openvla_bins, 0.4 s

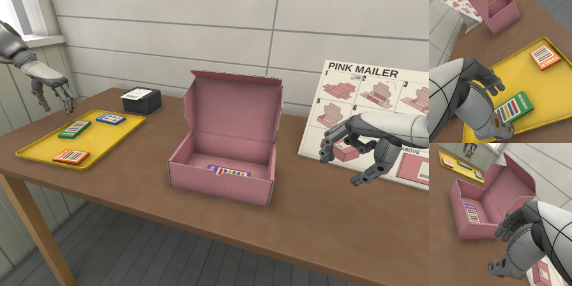R 239 45 435, -18 71 68, -54 -65 53, 44, tips 14 21 134, 26 81 135, 7 81 136, -11 43 71. L -510 -111 755, -4 85 52, -100 -8 5, 60, tips 12 -13 134, 25 -89 135, 7 -89 135, -11 -43 71. Base. Camera 411, 3 -85 -52

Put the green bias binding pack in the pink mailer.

128 128 128 128 128 128 109 128 128 128 128 128 128 128 128 128 128 128 128 139 148 139 129 129 126 166 127 131 128 128 125 128 128 125 128 128 128 128 128 128 128
